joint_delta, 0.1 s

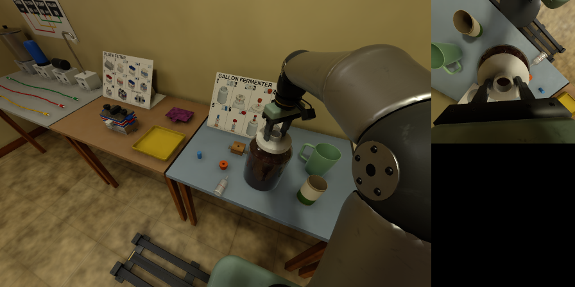R joints -45 11 -29 98 6 73 151, 469 157 259, 0 0 -100, -70 72 0, 54. Torso joints 396. Base. Camera 7 181 649, 64 27 -72, 39 -92 0

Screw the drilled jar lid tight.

R506497508499497502442500
